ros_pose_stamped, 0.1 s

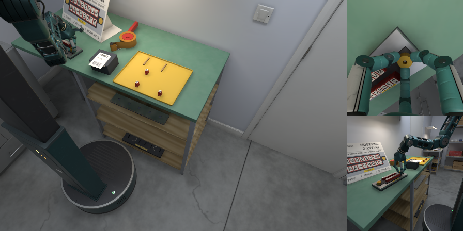R 424 310 940, 0 1 -100, -99 -15 0, 22, tips 0 -20 151, 17 10 151, -17 10 151. Base. Camera -304 -685 1836, 53 21 -82, 43 -90 5
pose: {position: {x: 0.4245, y: 0.3102, z: 0.9398}, orientation: {x: -0.758, y: 0.652, z: 0.004, w: 0.001}}
gripper: {position: 0.0220}
thumb: {thumb_x: 0.0000, thumb_y: -0.0198, thumb_z: 0.1514}
index: {index_x: 0.0165, index_y: 0.0095, index_z: 0.1513}
middle: {middle_x: -0.0165, middle_y: 0.0095, middle_z: 0.1513}
base: {forward: 0.0000, left: 0.0000, turn_left: 0.000}

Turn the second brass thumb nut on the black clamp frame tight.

pose: {position: {x: 0.4245, y: 0.3103, z: 0.9407}, orientation: {x: -0.592, y: 0.806, z: 0.000, w: -0.001}}
gripper: {position: 0.0072}
thumb: {thumb_x: 0.0000, thumb_y: -0.0088, thumb_z: 0.1464}
index: {index_x: 0.0035, index_y: 0.0015, index_z: 0.1443}
middle: {middle_x: -0.0035, middle_y: 0.0016, middle_z: 0.1443}
base: {forward: -0.0001, left: 0.0000, turn_left: 0.000}
